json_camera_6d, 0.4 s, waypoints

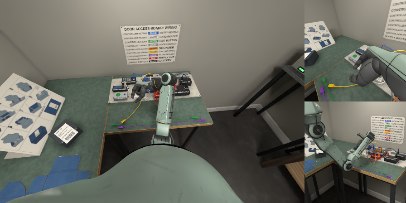R -113 -21 758, -52 77 38, -57 -64 51, 11, tips 20 34 149, 21 78 150, 8 52 90, -13 48 80. Base. Head 14 53. Camera 1568, 0 -60 -80
{"arm": {"position": [-0.113, -0.021, 0.758], "rotation": [-0.636, -0.049, -0.770, -0.571, -0.641, 0.513], "gripper": 0.011, "thumb": [0.020, 0.034, 0.149], "index": [0.021, 0.078, 0.150], "middle": [0.008, 0.052, 0.090], "ring": [-0.013, 0.048, 0.080]}, "base": [0.000, 0.000, 0.000], "head": [0.236, 0.926]}

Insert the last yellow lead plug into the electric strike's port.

{"arm": {"position": [-0.163, 0.056, 0.747], "rotation": [-0.562, -0.014, -0.827, -0.676, -0.568, 0.469], "gripper": 0.011, "thumb": [0.019, 0.035, 0.149], "index": [0.021, 0.077, 0.150], "middle": [0.007, 0.052, 0.089], "ring": [-0.013, 0.049, 0.079]}, "base": [0.000, 0.000, 0.000], "head": [0.234, 0.926]}
